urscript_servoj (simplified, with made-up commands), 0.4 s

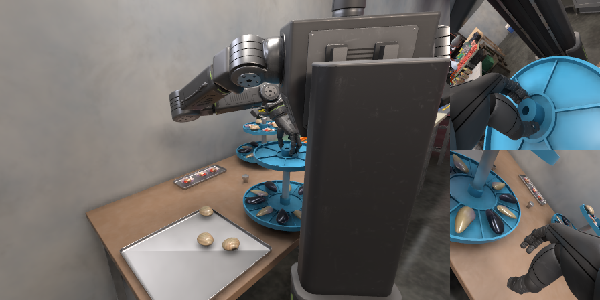R joints 70 55 -119 121 -148 25 -149, 352 -118 132, 0 0 -100, 43 90 0, 49, tips 13 9 104, 20 70 105, 5 70 105, -8 34 55, -18 33 50. L joints 51 49 -75 135 92 -75 -60, 246 80 254, 2 -2 -100, 74 67 0, 29, tips 12 -18 104, 19 -59 105, 4 -59 105, -8 -36 47, -18 -35 43. Torso joints 909. Base. Camera -565 217 566, 93 9 -35, 8 -100 -5
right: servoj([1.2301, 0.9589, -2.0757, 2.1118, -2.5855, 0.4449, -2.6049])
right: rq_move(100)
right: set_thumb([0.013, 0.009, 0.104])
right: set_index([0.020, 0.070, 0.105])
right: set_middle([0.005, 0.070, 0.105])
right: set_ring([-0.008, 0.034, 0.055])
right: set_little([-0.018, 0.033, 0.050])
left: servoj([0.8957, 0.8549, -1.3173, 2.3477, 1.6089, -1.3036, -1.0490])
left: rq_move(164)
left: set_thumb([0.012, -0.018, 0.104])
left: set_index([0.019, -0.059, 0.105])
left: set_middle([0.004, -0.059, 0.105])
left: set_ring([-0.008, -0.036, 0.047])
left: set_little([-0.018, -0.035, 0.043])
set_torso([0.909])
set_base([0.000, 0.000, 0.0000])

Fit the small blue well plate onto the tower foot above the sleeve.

right: servoj([1.2313, 0.9594, -2.0761, 2.1128, -2.5846, 0.4451, -2.6053])
left: servoj([0.9083, 0.8512, -1.3509, 2.3244, 1.6166, -1.2868, -1.0418])
left: rq_move(211)
left: set_thumb([0.015, -0.043, 0.096])
left: set_index([0.018, -0.045, 0.101])
left: set_middle([0.004, -0.047, 0.101])
left: set_little([-0.018, -0.035, 0.044])
set_base([0.000, 0.000, -0.0001])
